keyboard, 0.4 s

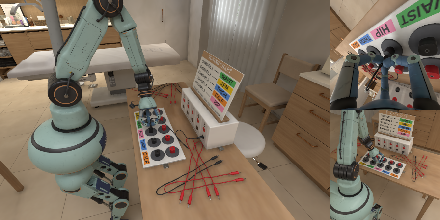R -88 560 664, 12 85 -50, 73 27 63, 4, tips 0 -12 132, 4 2 125, -12 6 132. Base. Camera 612, -1 57 82, 100 2 0

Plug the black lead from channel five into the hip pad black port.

> z9 thumb 0 -6 2 index 4 2 1 middle -6 4 2
